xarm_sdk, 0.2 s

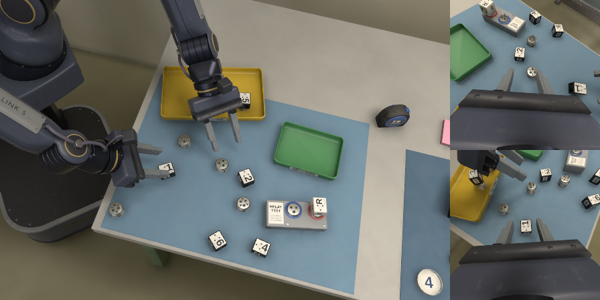R 453 310 71, 10 70 -71, 99 -14 0, 48. L 472 471 68, 73 -3 -68, -5 -100 0, 48. Camera 808 243 865, -36 24 -90, 46 89 6
right.set_servo_cartesian([453.3, 309.6, 70.8, 180.0, -45.1, 82.0])
right.set_gripper_position(373)
left.set_servo_cartesian([471.8, 471.4, 67.9, -180.0, -46.8, -2.6])
left.set_gripper_position(368)

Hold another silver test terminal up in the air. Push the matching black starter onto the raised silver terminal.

left.set_servo_cartesian([487.3, 453.7, 65.1, -179.8, -45.3, 1.7])
